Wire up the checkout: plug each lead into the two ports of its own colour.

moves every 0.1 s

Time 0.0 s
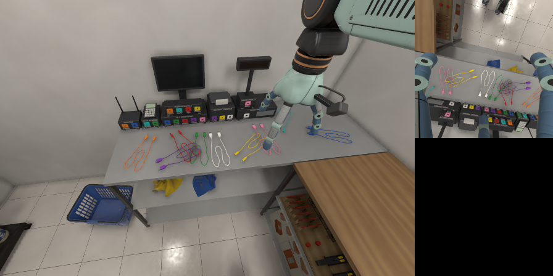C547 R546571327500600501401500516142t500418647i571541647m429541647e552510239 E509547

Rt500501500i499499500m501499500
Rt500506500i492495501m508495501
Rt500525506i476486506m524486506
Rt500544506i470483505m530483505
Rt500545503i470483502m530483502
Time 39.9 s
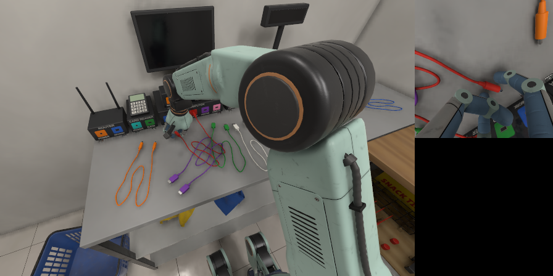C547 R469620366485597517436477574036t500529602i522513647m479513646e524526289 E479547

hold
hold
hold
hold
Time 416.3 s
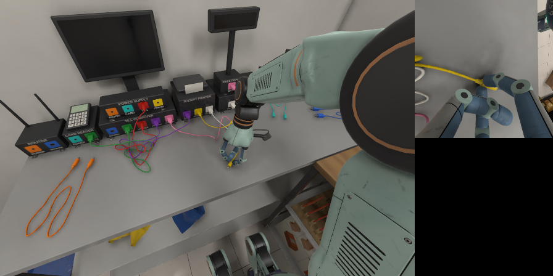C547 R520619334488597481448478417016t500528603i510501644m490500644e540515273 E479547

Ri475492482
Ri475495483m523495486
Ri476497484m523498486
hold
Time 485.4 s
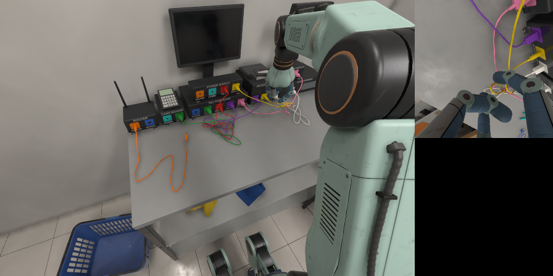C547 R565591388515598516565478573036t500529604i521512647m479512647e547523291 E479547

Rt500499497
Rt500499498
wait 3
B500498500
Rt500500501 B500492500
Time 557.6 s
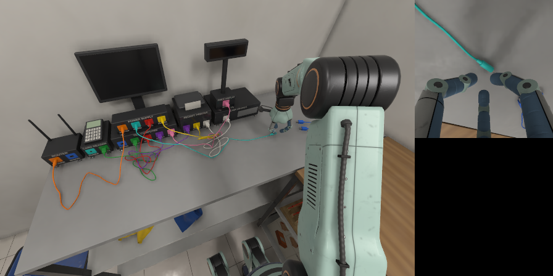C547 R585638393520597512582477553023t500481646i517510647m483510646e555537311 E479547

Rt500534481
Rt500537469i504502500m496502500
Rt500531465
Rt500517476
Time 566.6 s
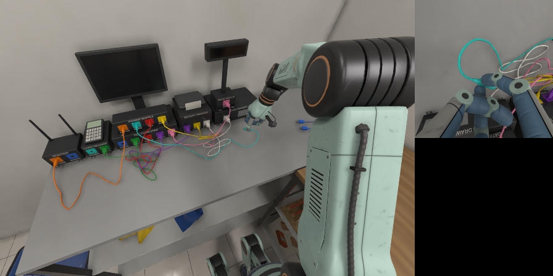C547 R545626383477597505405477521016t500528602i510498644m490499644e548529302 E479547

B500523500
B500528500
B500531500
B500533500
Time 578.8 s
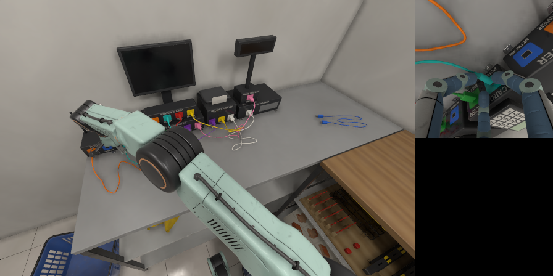C547 R404636367491593535444466576028t500479646i519511647m481511647e480567297 E479547

R501496496504476486500t500499500
R501497495505476486500t500499500
R501497494507476486500
R501497493508476487500
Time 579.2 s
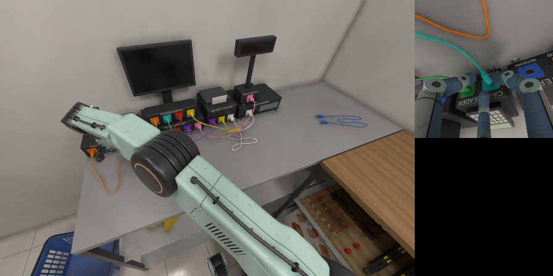C547 R404635366498592540415477548028t500478646i519511647m481511647e479566295 E479547

R501498493510475489500
R501500492511475490500
R501502493511475491500
R500504495512476492500
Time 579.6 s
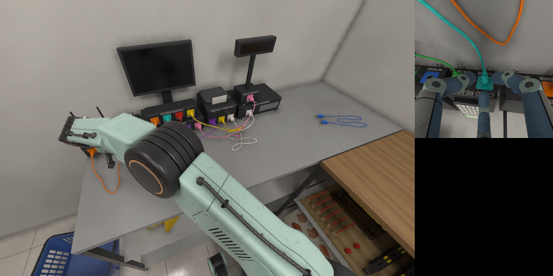C547 R404635363494585553401487510029t500477647i519511647m481511647e481557291 E479547

R500505498513477493500
R500505500513477495500
R500505502511480497500
R500504502509484498500
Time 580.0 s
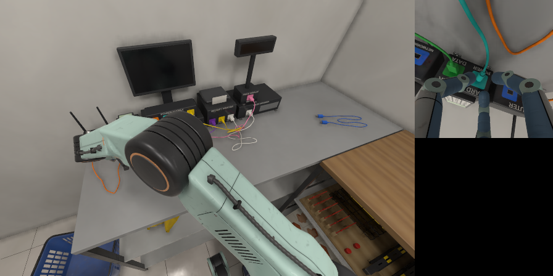C547 R404636363481574564403496476029t500477647i519511647m481511647e485550289 E479547

R500503502506489499500
R500502501504494500500
hold
hold
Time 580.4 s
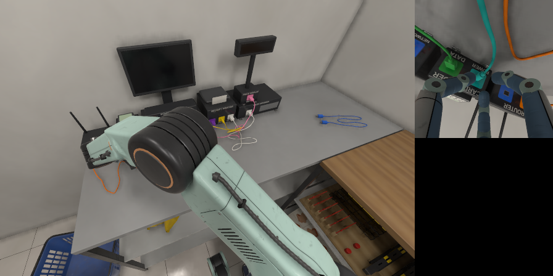C547 R404637364475570567406499465029t500477647i519511647m481511647e486549289 E479547

R499500500500500500500
hold
hold
R499504503500500499500
R498507506
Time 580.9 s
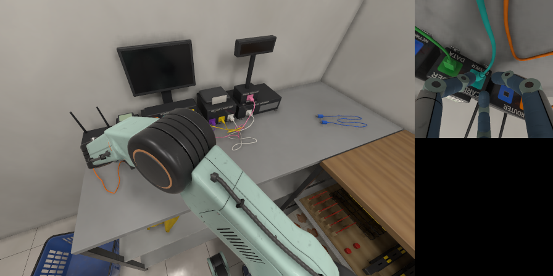C547 R403638365475570567406500465029t500477647i519511647m481511647e486550289 E479547

R498508507
R498507507
R498506506
R498505504
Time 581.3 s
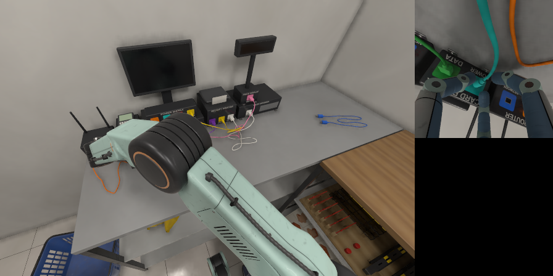C547 R402641367475570567406500465029t500477647i519511647m481511647e484553291 E479547

R499502502
hold
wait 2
Rt500505500i496498500m505497500
hold
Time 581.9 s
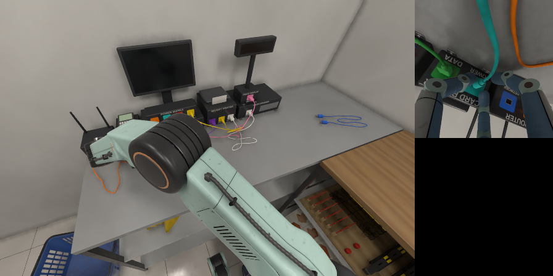C547 R402642368475570567406500465025t500480647i518510647m483510647e484554291 E479547

Rt500505500i496498500m505497500
Rt500499500i496498500m505497500
Rt500499500i496498500m505497500
Ri496497500m505497500
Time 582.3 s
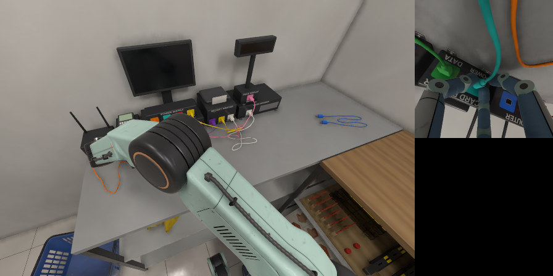C547 R402642368475570567406500465017t500481647i514508647m488507647e484554291 E479547

Ri496497500m505497499
Ri495497500m505497499
Ri495498500m505497500
Ri495497500m500499500
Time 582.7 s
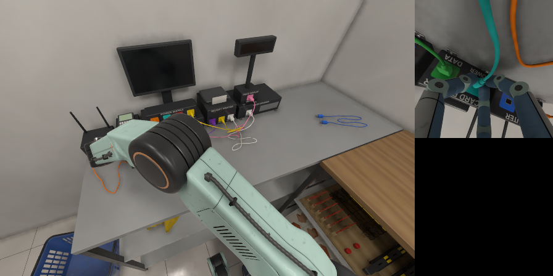C547 R402641368475570567406500465010t500480647i509505647m492505648e484554291 E479547

Ri497498500
Rt500512495i487492491m514491490
Rt500523488i476485479m527484478
Rt500526485i472483474m530482474
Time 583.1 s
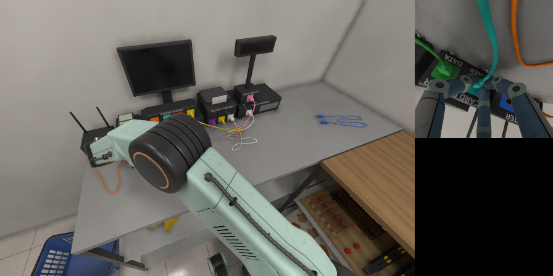C547 R402641368475570567406500465005t500482646i506503646m495504646e484554291 E479547

Ri474484476m528483475
Rt500521489i478487483m523486482
Ri478487482
Rm523485482
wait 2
R500500500499500500500
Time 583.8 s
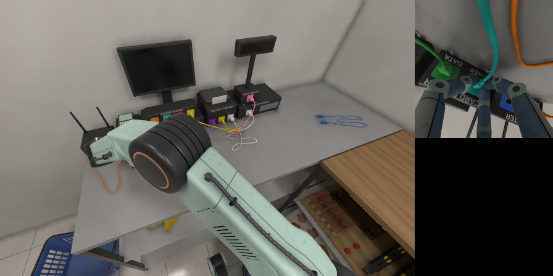C547 R402641368475570567406500465004t500482646i506504646m495504646e484554291 E479547

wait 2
Rm522485482
Ri479486482
hold
R500500501
R499500503
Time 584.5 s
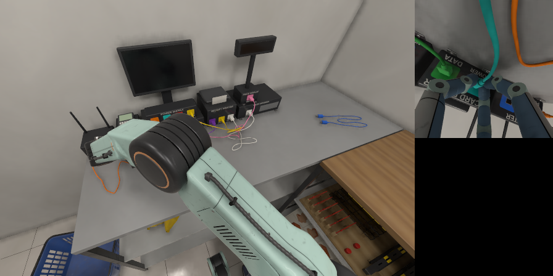C547 R402641368475571566406500465004t500482646i506503646m495504646e484554291 E479547

R498499505
R497499506t500524487i475484479m524483479
R497499506t500526484i472483474m526481475
R496499506t500529482i469482471m529480472
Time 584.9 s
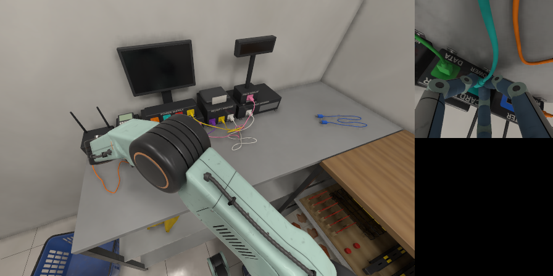C547 R401641369476571566406500465004t500482646i506503646m496503645e483555292 E479547

R496499506m528480472
R497499507
R499499507t500528483
R500501508
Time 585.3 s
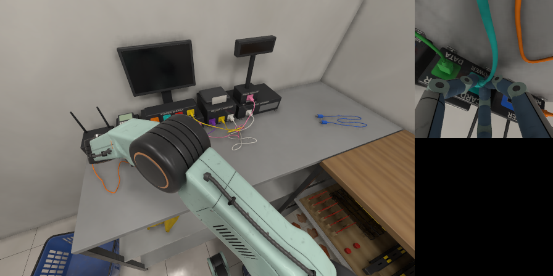C547 R401641369476571566406500465003t500483646i507503646m497504645e483555292 E479547

R499502507501499500500
R497502506i469482470m527479473
R496501505m530481471
R496500504
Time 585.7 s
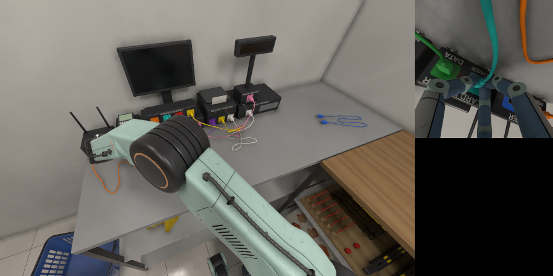C547 R401641370476571566406500465003t500483646i507503646m497504645e483555292 E479547

R497499504
R498498505
R499499506
R500500506
hold
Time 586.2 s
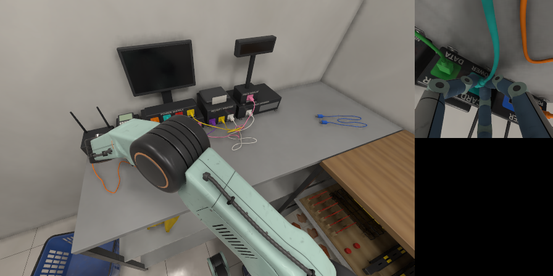C547 R401641370476571566406500465004t500483645i507503646m497504645e483555293 E479547

R498500505
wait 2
R498500503t500536473i459477452m538475452
R499500501t500539469i457476446m539475445
R500500500i457476445m539475444
